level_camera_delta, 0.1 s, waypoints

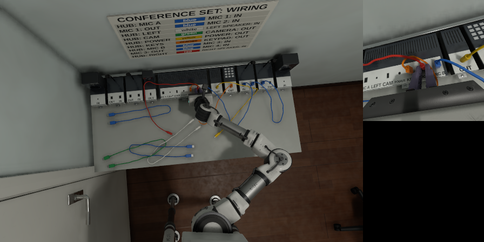R 81 1261 327, -7 76 65, 100 0 10, 10. Base. Camera 1319, 0 99 13, 100 0 0

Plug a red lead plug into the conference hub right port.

R501512501498500499490 B501501500
